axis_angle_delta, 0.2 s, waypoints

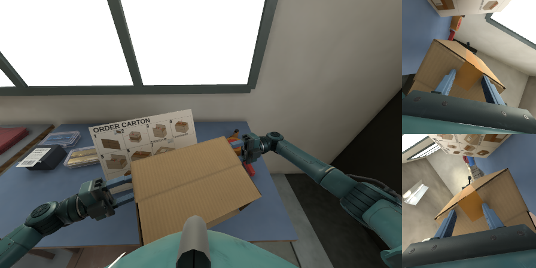R 458 -110 213, -30 95 -1, -19 -7 -98, 60. L 347 187 214, 40 -92 -1, 20 7 98, 60. Base. Head -2 41. Camera 114 -3 618, 75 -3 -66, -3 -100 0

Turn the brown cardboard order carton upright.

right position: -0.3 0.4 -1.1; rotation: -0.42 0.88 -0.21 13.2; gripper: 6.0
left position: -0.2 -0.2 -1.1; rotation: -0.26 0.94 0.23 13.5; gripper: 6.0
base: 0.0 0.0 0.0
